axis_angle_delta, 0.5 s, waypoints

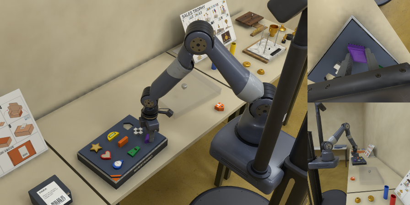R 412 260 78, 0 0 -100, -90 44 0, 33. Base. Camera -380 1050 1232, 53 -54 -65, -70 -71 2

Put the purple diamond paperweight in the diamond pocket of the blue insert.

position: 0.0 0.1 -1.0; rotation: 0.55 -0.82 -0.19 0.1; gripper: 0.0
base: 0.0 0.0 0.0
